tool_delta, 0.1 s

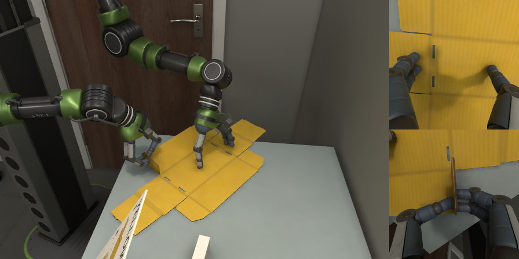R -146 626 673, 23 96 -16, -69 5 -72, 0, tips 0 -6 127, 12 8 131, -12 7 129. L 53 637 719, 20 97 -16, -70 3 -72, 116, tips 0 67 145, 12 -65 147, -12 -66 147. Base. Camera 1476, -1 61 80, 100 1 0

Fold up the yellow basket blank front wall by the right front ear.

R531496491500491501500t500518486i500484490m500486492 L492501518503499500485t500492502i500500500m500514503 B500500500
